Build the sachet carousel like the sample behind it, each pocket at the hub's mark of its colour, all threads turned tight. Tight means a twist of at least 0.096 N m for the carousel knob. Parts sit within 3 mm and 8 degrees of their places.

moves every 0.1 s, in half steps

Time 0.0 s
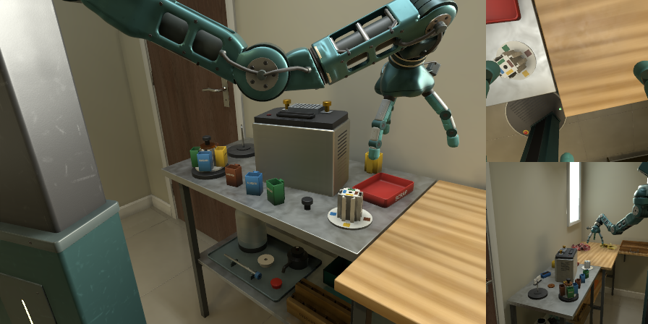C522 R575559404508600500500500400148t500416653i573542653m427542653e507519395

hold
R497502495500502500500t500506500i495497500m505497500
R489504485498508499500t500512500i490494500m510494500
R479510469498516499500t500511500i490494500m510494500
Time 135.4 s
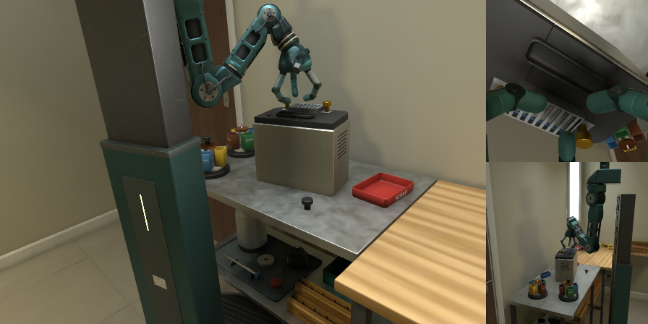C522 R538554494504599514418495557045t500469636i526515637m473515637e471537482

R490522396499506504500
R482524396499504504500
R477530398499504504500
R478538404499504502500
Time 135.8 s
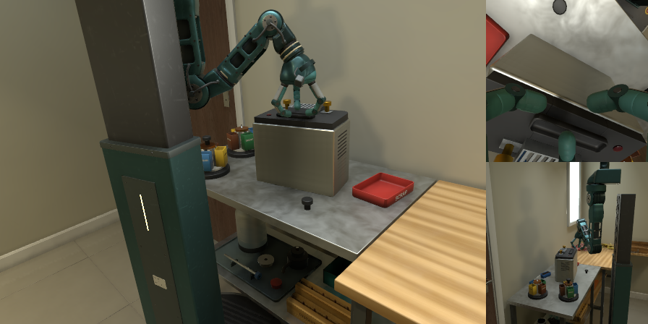C522 R534559472501599515420492560045t500469636i526515637m473515637e465537481

R483554413497504503500
R486570424495506503500
R496586441493506502500
R503596457492506501500
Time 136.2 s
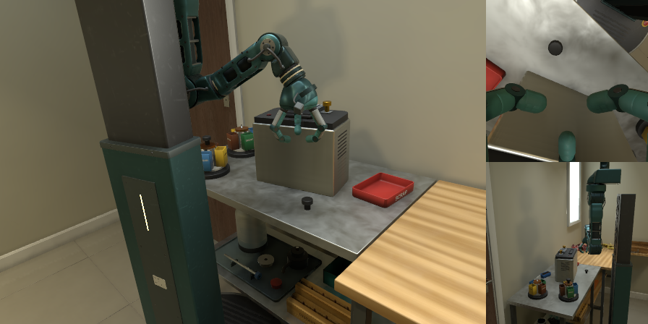C522 R532574455500599513423492563045t500469636i526515637m473515637e461537483

R509602471490506502500
R513604482487508502500
R515600495487508499500
R516592503487506497500
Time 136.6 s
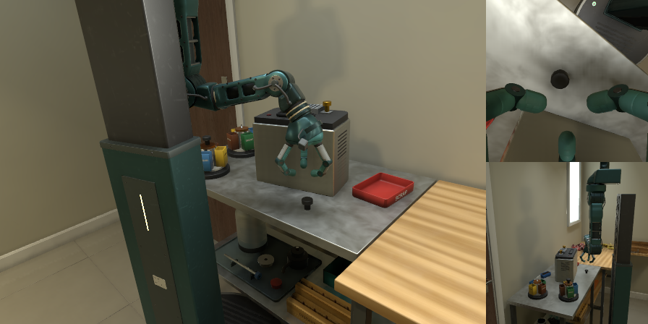C522 R534596450499600506426495567045t500469636i526515637m473515637e460537483

R513570506490504496500
R508544507493502499500
R503520505496502499500
R502506501
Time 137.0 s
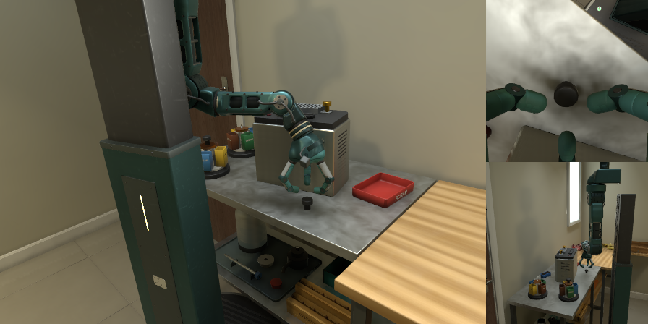C522 R536606451500600500428500569045t500469636i526515637m473515637e461537482

hold
hold
R500510500
R500524500
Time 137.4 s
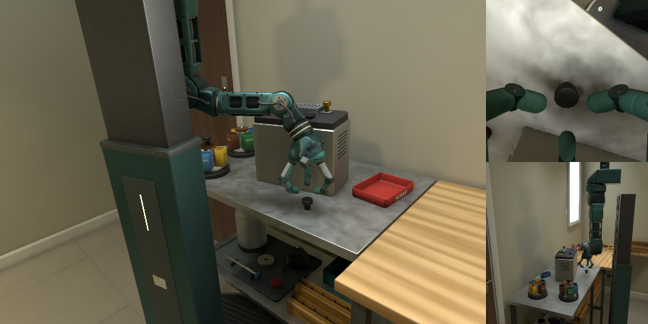C522 R536607451500600500428500569045t500469636i526515637m473515637e461537482

R500538500
R501542498
R501534498
R500522500
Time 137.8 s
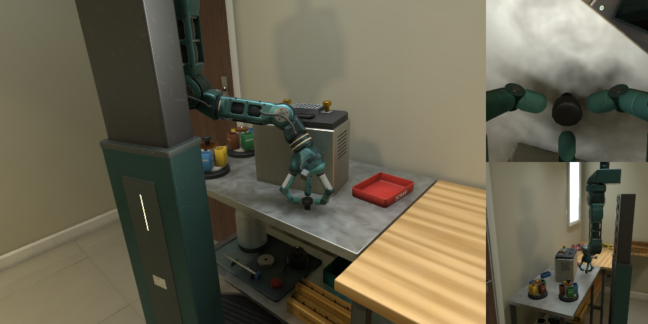C522 R536615451500600500428500569045t500469636i526515637m473515637e463537482

hold
hold
hold
R500500500t500504500i495497500m505497500
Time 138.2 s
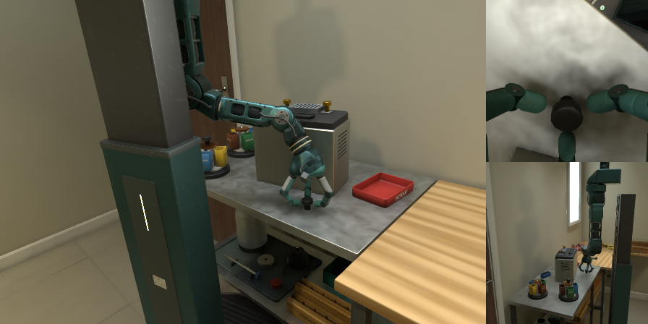C522 R536616451500600500428500569045t500469636i526515637m473515637e463537481

Rt500510500i490494500m510494500
Rt500512500m510494500
Rt500502499i498499498m502499498
Rt500501498i497498497m503498497
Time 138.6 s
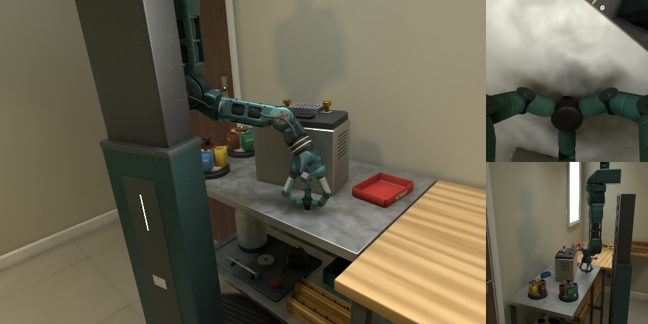C522 R536616451500600500428500569029t500477636i520511636m480511636e463537481

Rt500503497i494497495m505497495
hold
Rt500504498i494497497m506497497
Rt500504499
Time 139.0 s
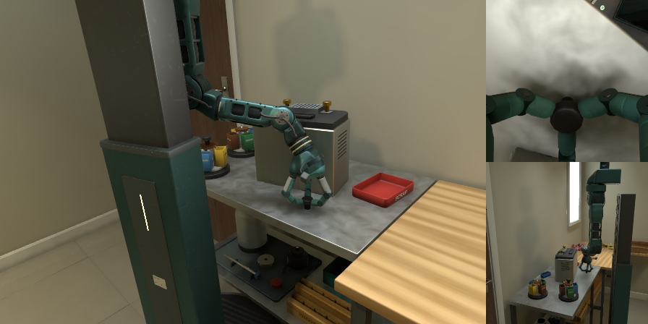C522 R536616451500600500428500569026t500478635i518511635m482511635e463537481

Rm505497498
hold
R500494500
R500486500
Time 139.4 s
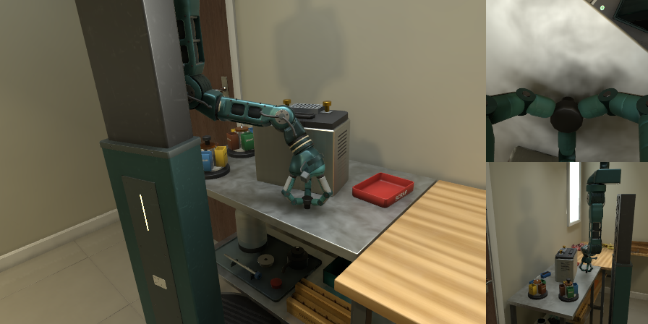C522 R536616451500600500428500569026t500478636i518511635m482511635e463537481

R497466500500498500500
R494442498500496503500
R489418498500494506500
R484402500499492507500
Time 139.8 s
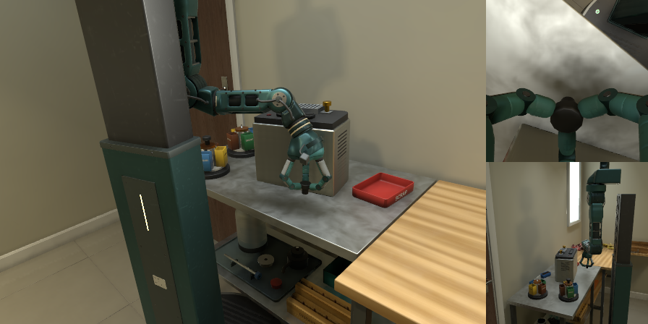C522 R534602451498600500426499567026t500478636i518511635m482511635e460537482

R482392503496488510500
R482390508496486510500
R484392518496484510500
R486394528495482512500
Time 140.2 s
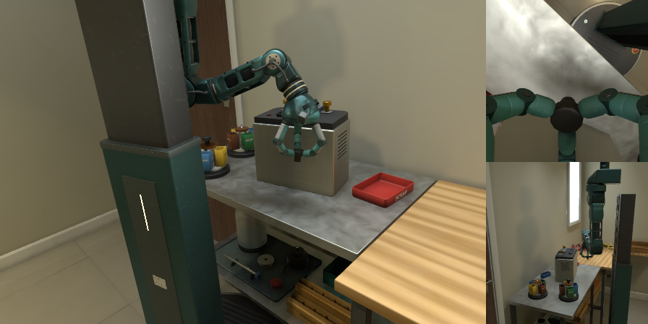C522 R530578453492600496419496559026t500478636i518511635m482511635e459537483

R493400544492478509500
R499410562491476508500
R503424582490474505500
R507438596490472502500
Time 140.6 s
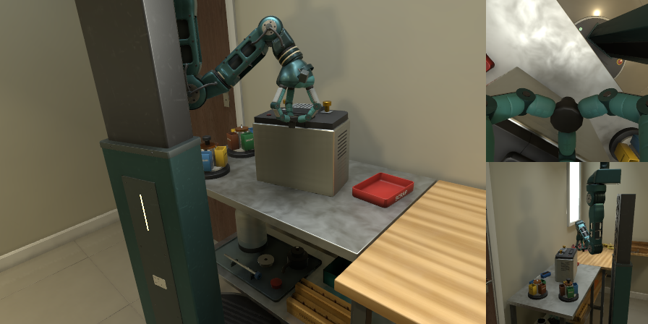C522 R530560467490599486410496543026t500478636i518511635m482511635e463537480

R506452603490472502500
R504462607492470501500
R499472611493468499500
R491480614496466499500
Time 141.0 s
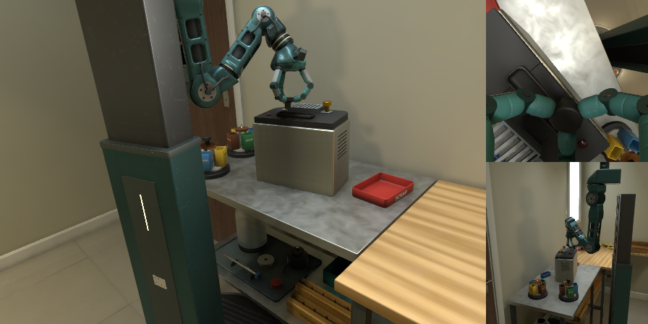C522 R530552490494597478402499521026t500478636i518511635m482511635e470537482

R479486612500466497500
R469490608503464497500
R463496603504462498500
R457504598507462501500
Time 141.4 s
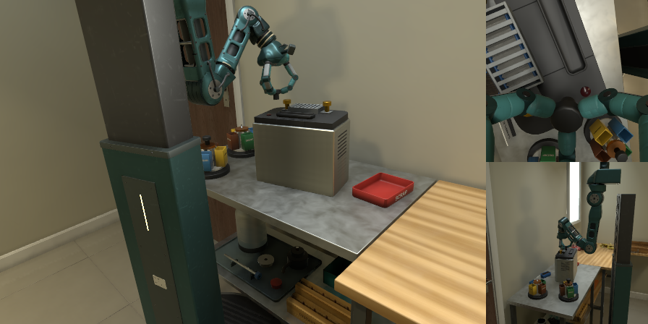C522 R523550512502598478400501494026t500478636i518511635m482511635e471537485

R454510595510462501500
R453516594510462501500
R453526594509462502500
R454534595509462502500
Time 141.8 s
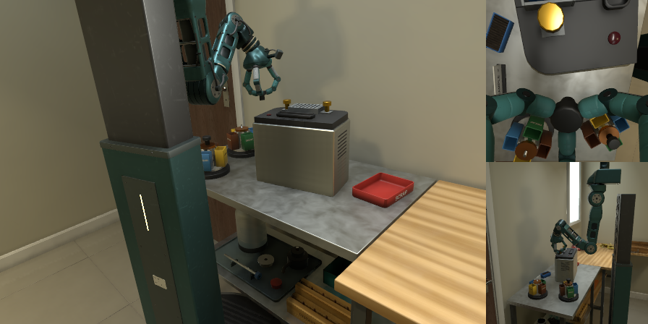C522 R513555532507599485406501467026t500478636i518511635m482511635e470537487

R457542595509462505500
R461548596508464507500
R464554596509466508500
R467560596509466508500
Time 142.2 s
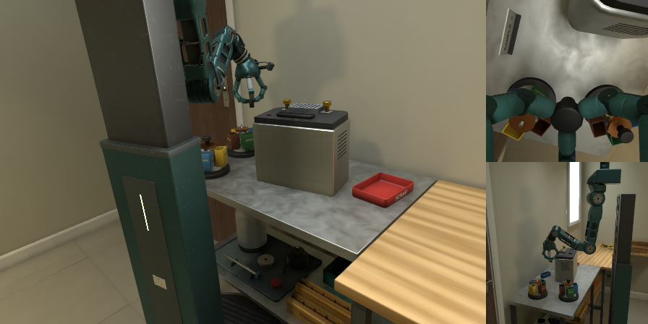C522 R505565551505599491417499444026t500478636i518511635m482511635e470537490

R469562593509466508500t500504497i495498498
R469564593509466508500
R471562591509466508500
R472560587508468507500
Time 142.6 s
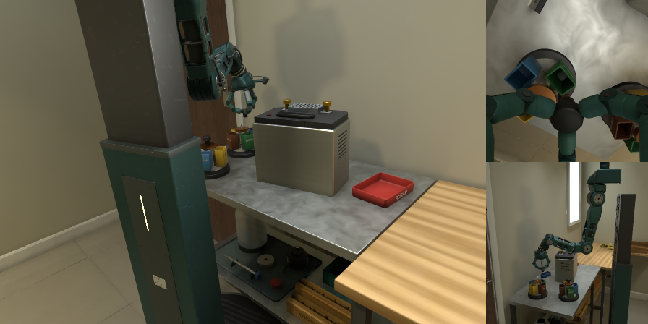C522 R498578571501600496434498425026t500479635i519511635m482511635e471536496

R475550574509474505500
R481536552507482504500
R489520530506488502500
hold
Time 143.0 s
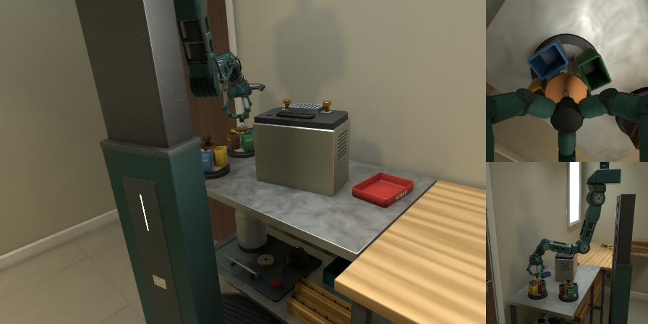C522 R495584580500600500444499417026t500479635i519511635m482511635e471535502

R499502502
hold
hold
R502502501502500504500
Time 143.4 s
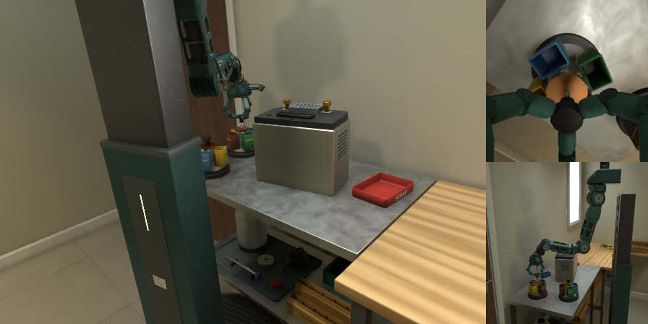C522 R495584580499600500444500417026t500479635i519511635m482511635e471535502

R503506500504500511500
R503508500504500511500
R501508498
R500510500
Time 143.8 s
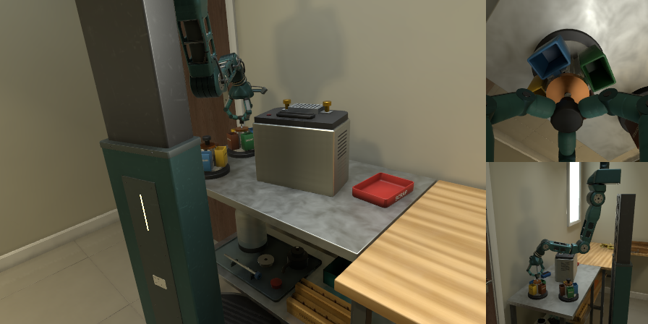C522 R495586580493600502444498417026t500479635i519511635m482511635e472535501

R500510500
R500510500
R500510500
R500510500
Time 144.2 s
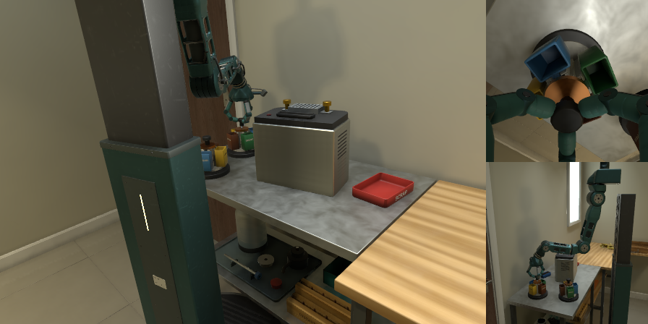C522 R495588580493600502444498417026t500479635i519511635m482511635e472535501

R502508501
R503506500
Ri494498497
R502500501
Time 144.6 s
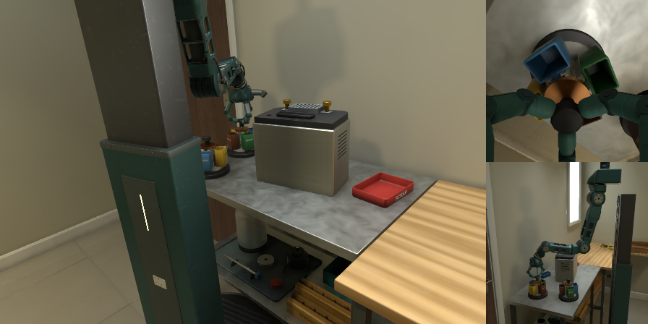C522 R495589580494600502444498417026t500479635i518511635m482511635e472535501

hold
hold
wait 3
R503500500t500502499i496499498m504499498
Rt500501500i499500500m501500500
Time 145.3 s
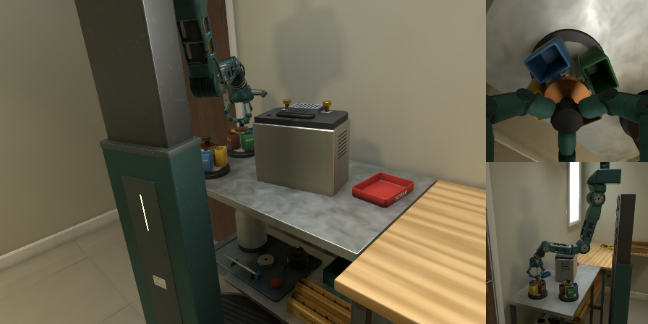C522 R495589580494600502444498417027t500478635i519511636m481511635e472535501

Rt500499500i501500500m499500500
Rt500498500i501501500m499501500
Rt500497500i502501500m498501500
Rt500497500i502501500m498501500
Rt500494500i505503500m495503500
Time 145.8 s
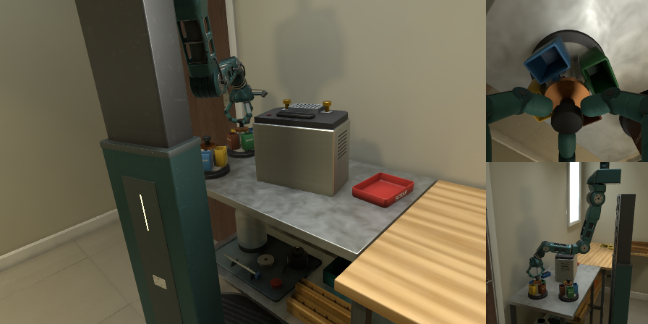C522 R495589580494600502444498417034t500475635i521512636m478513636e472535501

Rt500495501i505503500m494503500
Rt500496501
Ri502501501m498501501
hold
hold
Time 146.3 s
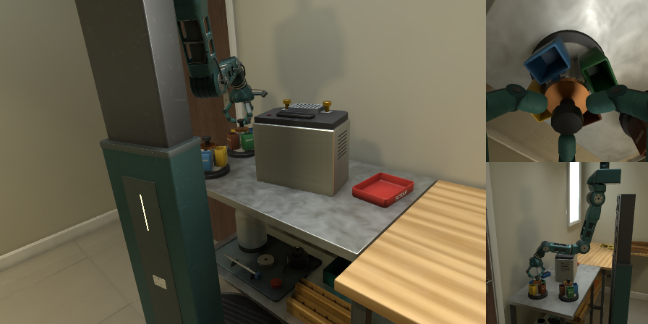C522 R495589580494600502444498417044t500470636i526515637m473516637e472535501

R499500502500500497500i501500500
R497502500498500493500
R497502500497500492500
R497500500497500492500
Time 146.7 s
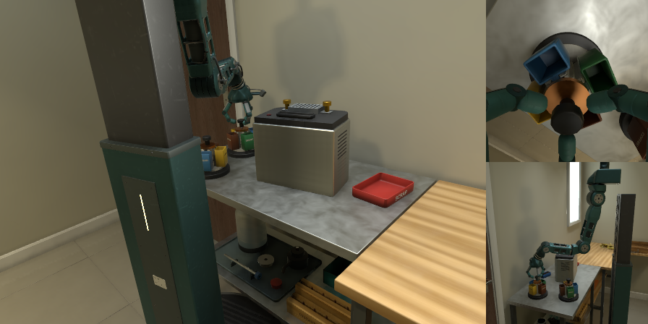C522 R495589580498600501444499417044t500470636i526515637m473515637e472535501

hold
hold
hold
R501500498500502500500t500505500i496497500m505497500
R500502500500506500500m509495500
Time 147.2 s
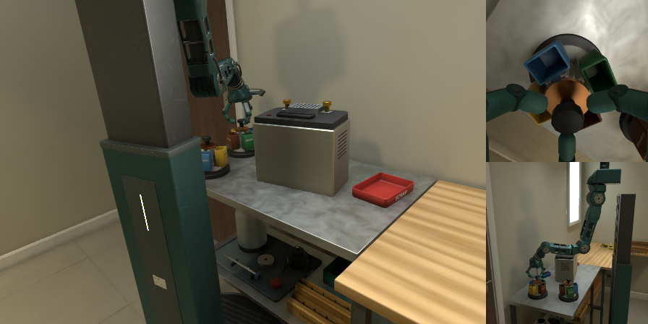C522 R495589580500600500443500418042t500471636i526515637m474515637e471535501

R500502500500510500500t500505500i496497500m505497500
R500500500500518500500i496497500m505497500
R498500499498548499500t500503501i496497500m500500499
R500500500498580499500t500503500i496498500
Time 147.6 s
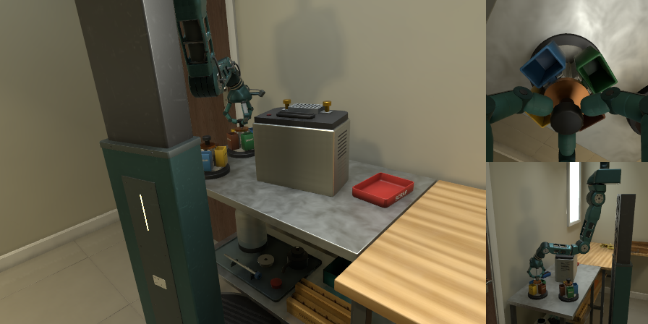C522 R495589580500600500429500430030t500476636i520512637m480512637e471534503

R502500501500594500500t500503500
R502500501500598500500t500500498i498499498m504498498
R500500503500600500500t500502497i494497496m508495496
R500500503500598500500t500504497i492495495m511494495
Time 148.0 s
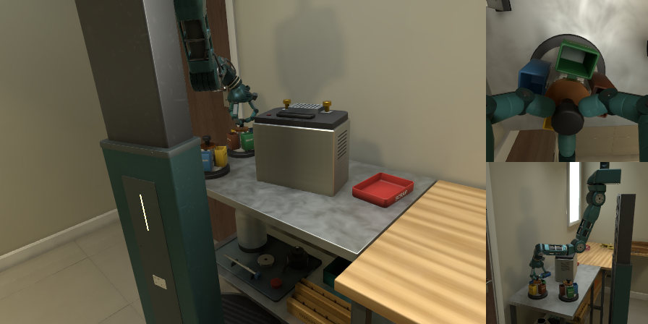C522 R495589580500600500400500493028t500478635i519511636m480512636e470531513

R502498501500598500500i492495495
R502498501500594500500t500502499i494496496m507496497
R502498501497572500500t500500499i498499499m502499499
R502498501499542502500t500499500i501500500m499500500
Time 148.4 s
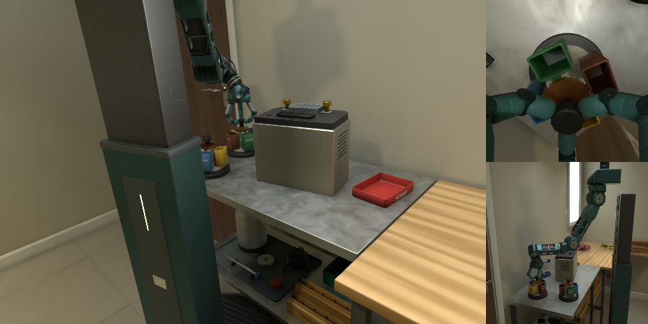C522 R494589580501600500416500555027t500479635i519511636m481511636e472525524

R502500501499500502500t500498500i501501500m498501500
R502500501500460500500t500497500i501501499m498501499
R500500500502424501500t500497500i501501499m497502499
R500500497500400503500i501501499m498501500
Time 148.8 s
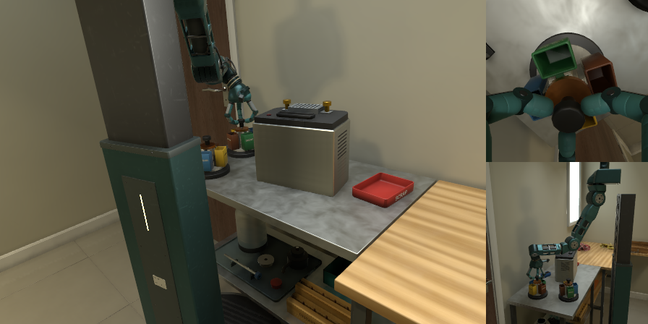C522 R495589581500600500406500534033t500476635i521512636m479512636e471527521

R500500497499392502500
R500500500500390500500i502501500
R500502500501390498500t500498501m499501500
R501502498503392500500i501501501
